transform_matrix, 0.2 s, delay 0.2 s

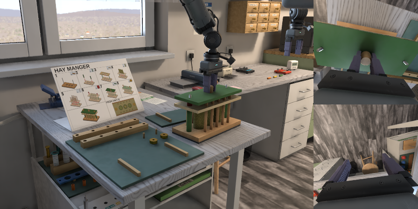R 254 -299 1042, 0 0 -100, 0 100 0, 94. L 253 316 937, 1 1 -100, -11 99 0, 29. Base. Camera -606 1207 1253, 78 -55 -30, -58 -81 0
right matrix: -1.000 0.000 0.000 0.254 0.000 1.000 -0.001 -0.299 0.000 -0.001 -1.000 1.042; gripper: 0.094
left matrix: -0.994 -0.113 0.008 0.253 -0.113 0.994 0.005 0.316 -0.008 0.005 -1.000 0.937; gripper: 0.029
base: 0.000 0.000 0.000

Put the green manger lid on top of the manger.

left matrix: -0.993 -0.114 0.010 0.254 -0.114 0.993 0.006 0.317 -0.011 0.005 -1.000 0.936; gripper: 0.044
